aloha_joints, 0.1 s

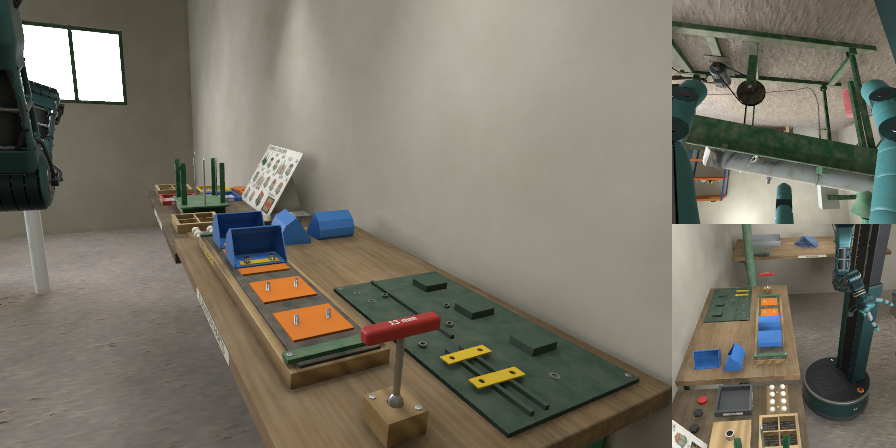R joints -65 9 117 23 -94 -140, 98 381 1042, -66 15 -74, -56 -76 34, 148, tips 0 -84 153, 73 42 153, -73 42 153. Torso joints 804. Base. Camera -63 -751 1242, 73 63 -26, 66 -75 4
[-1.139, 0.163, 2.046, 0.402, -1.644, -2.441, 1.00, 0.000, -0.084, 0.153, 0.073, 0.042, 0.153, -0.073, 0.042, 0.153, 0.804, 0.000, 0.000, 0.000]

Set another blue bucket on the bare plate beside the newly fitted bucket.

[-1.139, 0.164, 2.044, 0.403, -1.643, -2.441, 1.00, 0.000, -0.084, 0.153, 0.073, 0.042, 0.153, -0.073, 0.042, 0.153, 0.804, 0.048, 0.001, 0.031]
